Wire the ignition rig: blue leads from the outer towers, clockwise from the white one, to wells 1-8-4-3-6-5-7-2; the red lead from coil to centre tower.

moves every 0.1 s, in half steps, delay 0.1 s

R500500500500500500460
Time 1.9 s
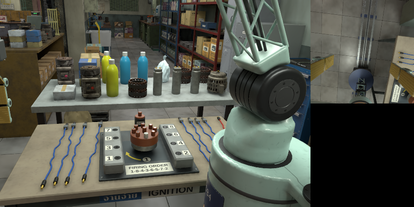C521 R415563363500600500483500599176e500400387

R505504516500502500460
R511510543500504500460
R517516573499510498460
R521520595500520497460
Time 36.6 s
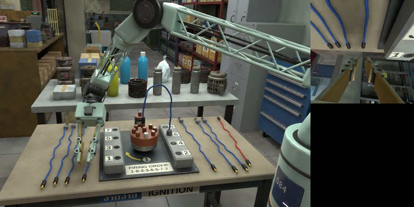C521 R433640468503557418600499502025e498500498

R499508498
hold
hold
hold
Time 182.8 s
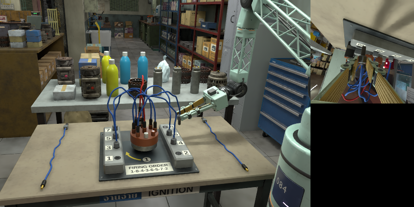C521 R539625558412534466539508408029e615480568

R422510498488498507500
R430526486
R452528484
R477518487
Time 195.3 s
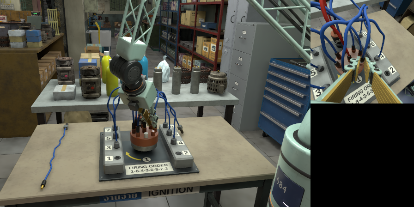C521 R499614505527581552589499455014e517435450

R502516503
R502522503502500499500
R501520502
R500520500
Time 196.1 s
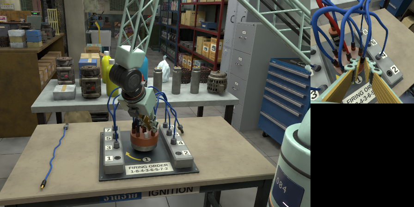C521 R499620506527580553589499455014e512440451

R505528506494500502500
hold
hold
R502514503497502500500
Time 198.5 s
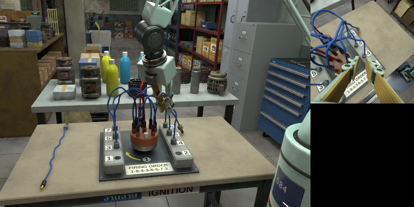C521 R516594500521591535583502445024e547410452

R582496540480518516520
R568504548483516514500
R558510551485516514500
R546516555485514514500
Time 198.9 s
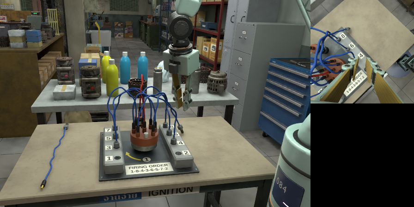C521 R534593508511598519575504435028e566403465

R534520557488514514500
R525524561488512514500
R520526558491512515500
R517524558491512515500
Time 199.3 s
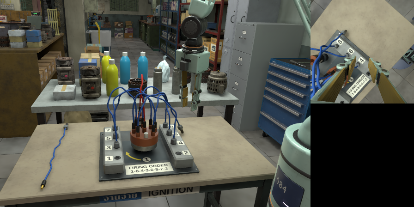C521 R541597520502600508568505427044e574405479

R512524551493512513500
R509524551494510515500
R511524550494510515500
R512526551494510515500
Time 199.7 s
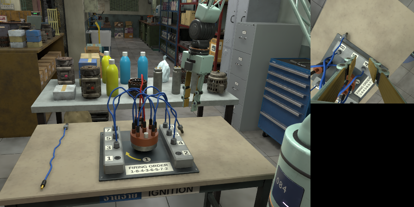C521 R544602531492600501561506421044e579409493

R511526550495512517500
R509526551495512517500
R512524554495512517500
R513530561495514519500
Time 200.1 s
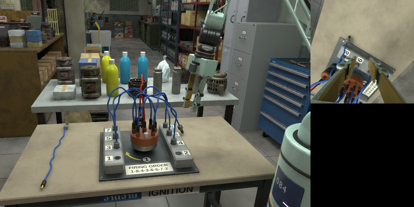C521 R546608542481598497553508416044e584415506

R514536570494516522500
R513546579494516525500
R508558585495518527500
R500568574497516522500
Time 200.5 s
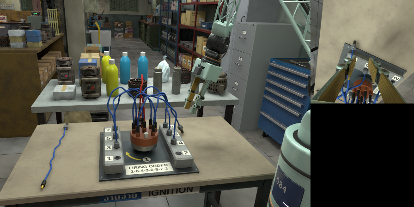C521 R549615556467594495543510410044e592425523

R489568547498510514500
R482552519501504507500
R488526504
hold
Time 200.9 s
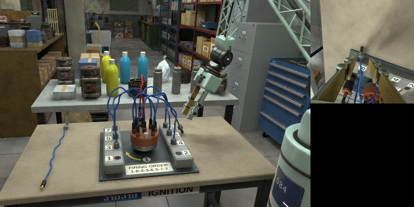C521 R548629567457590494535511407044e595440539

R499496498
hold
hold
hold
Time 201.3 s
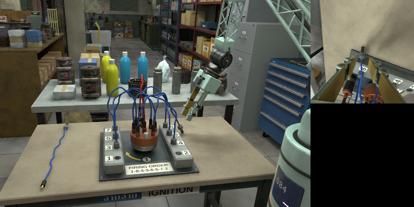C521 R547629567456590495535512407044e595440539

R499500498
hold
hold
hold
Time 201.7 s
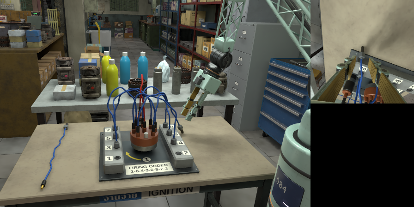C521 R547629567456590496535512407044e595440539

R497506505497492500492
R490510510493484498500
R488516514489476496500
R487518513488472494500
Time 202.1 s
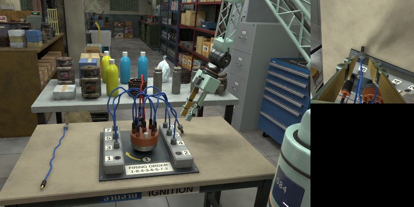C521 R546630568457590492540510409044e594442540

R487520513488468494500
R487522510488468494500
R488528504491472495500
R486538498493482495500
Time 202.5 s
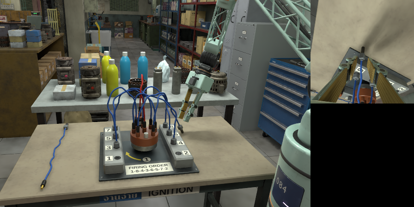C521 R543634570465590474560500420036e589451546

R483540491498490497500
R486536488
R492522493
R498510497
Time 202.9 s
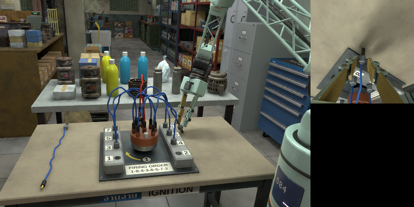C521 R540642569471590468567495426036e584459549

R500502500
R500500500500500500464
hold
R500500500
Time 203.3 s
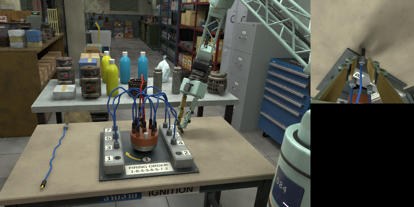C521 R540643568470590468567496426036e583460549

hold
hold
hold
hold
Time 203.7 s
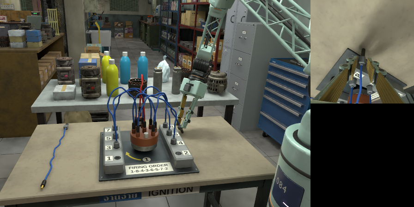C521 R540643568470590468567496426027e583460549

hold
hold
hold
hold
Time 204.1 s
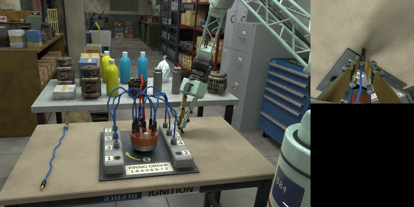C521 R540643568470590468567496426020e583460549

hold
R504474502
R508446501500500503500
R513426475497500505500
R513428442492500509500
R508448410488500514500
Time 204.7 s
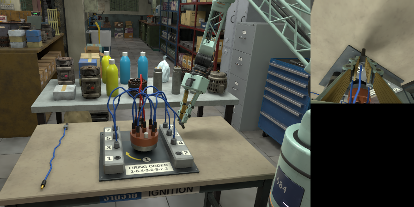C521 R542634567469590468567497425020e587452546

R506468394485500520500
R502482386482500522500
R500482386479500522500
R498478384480498520500
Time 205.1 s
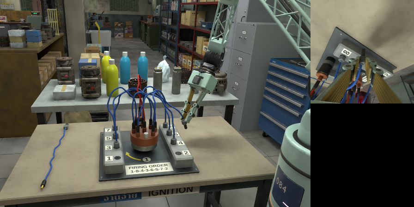C521 R543626547458583463566499425020e591444541

R496474388482498522500
R496466388482500522500
R495466390482500522500
R486474389482498522500
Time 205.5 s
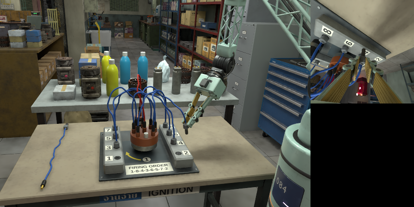C521 R543621523447572455565501424020e594443541

R479490392483498521500
R467516406485498517500
R462538426489500511500
R465546452
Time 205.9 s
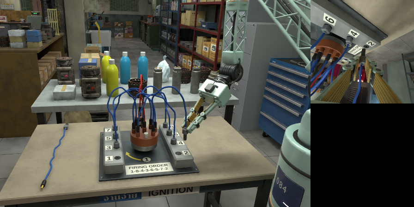C521 R539618502438560449565503424020e591449545

R474542470
R486526485
hold
hold
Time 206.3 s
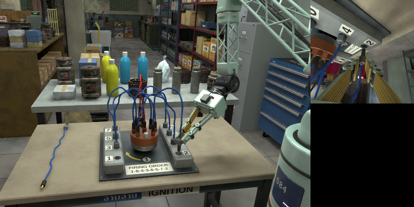C521 R533626494437557447565502424020e583461550

hold
hold
hold
R498506501498500501500
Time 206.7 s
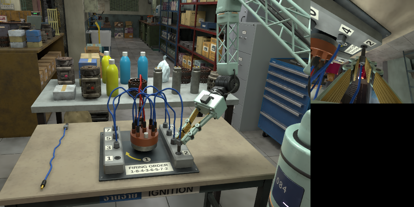C521 R534626494437557448565502424020e582460550

R498514501496500501500
R498518501
R500518500
R500518500
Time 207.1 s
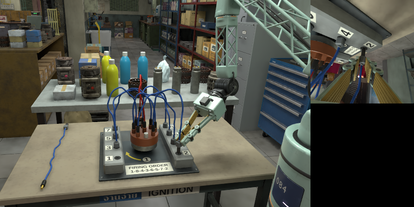C521 R533629494437556446565500424020e582464552

R500520503
R500520500
R500518500
R499520498
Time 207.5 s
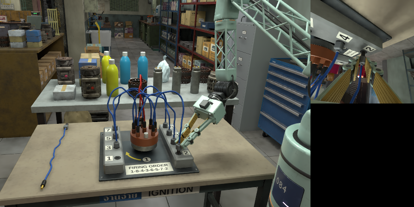C521 R534633495437555446565500424020e582468554

R496524498503500498500
R495524497506500495500
R493528495507500492500
R492530496
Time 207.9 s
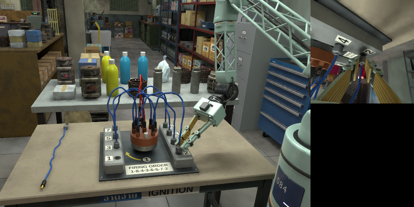C521 R533636494437557447565501424020e581471555

R493530498503498495500
hold
hold
R497510500502502499500
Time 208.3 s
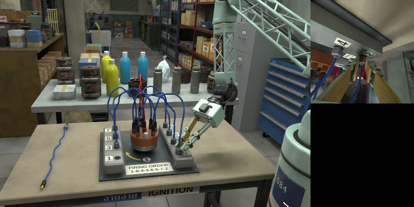C521 R533637494437557447565501424020e580472555

R498500501498500501500
R498496501
hold
R500496500
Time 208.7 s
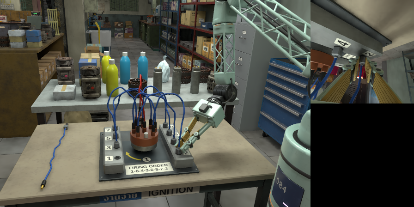C521 R533637494438557446566500425020e580473556

hold
R500496500500502503516
hold
hold
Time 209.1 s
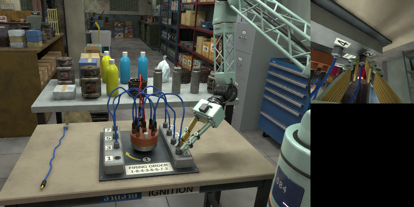C521 R533637494437556446565501424023e580472556

hold
R502498503
R515482513
R532462528
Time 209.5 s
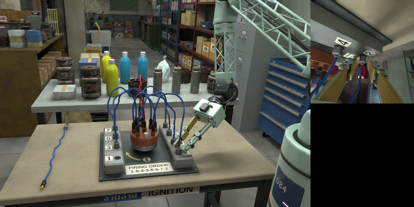C521 R534636495436556447565501424036e581472556

R548436539500498500500
R552418538499496498500
R548402529499494498500
R540394515500490500500
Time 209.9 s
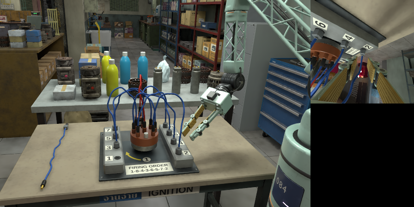C521 R543622502437556446565501424036e594459552

R524388499498484501500
R512386486497482500500
R489392473497480500500
R468400462498480501489
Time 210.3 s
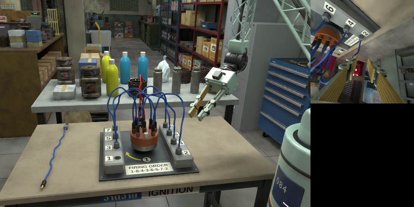C521 R548599502443557441572501431036e601436537

R436422454497480502500
R413448451497480502500
R396476452496480501500
R392492453497480502500
